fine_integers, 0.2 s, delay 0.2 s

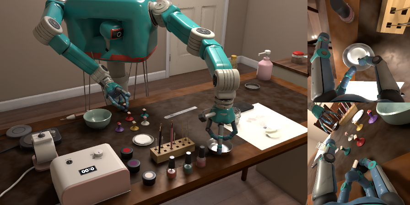R 338 176 21, 49 74 -47, -25 -40 -88, 44, tips 0 -75 123, 9 0 125, 0 -17 79, -8 0 125. L 539 602 53, 0 0 -100, 7 -100 0, 12, tips 0 9 116, 85 0 117, 0 -17 115, -84 0 117. Camera 1436 631 612, -86 -25 -44, -28 96 0
33837,17560,2051,-19926,5844,-3658,4422,0,-7488,12300,942,0,12496,0,-1727,7928,-838,0,12459,53884,60233,5349,31370,1137,42,1220,0,852,11645,8461,0,11717,0,-1708,11472,-8432,0,11690

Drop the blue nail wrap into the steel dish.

33829,17556,2055,-19926,5844,-3658,4430,0,-7490,12299,-492,0,11729,0,-1711,7947,488,0,11731,53883,60240,5345,31373,1137,45,260,0,-915,10933,5879,0,12719,0,-2564,12176,-5840,0,12670
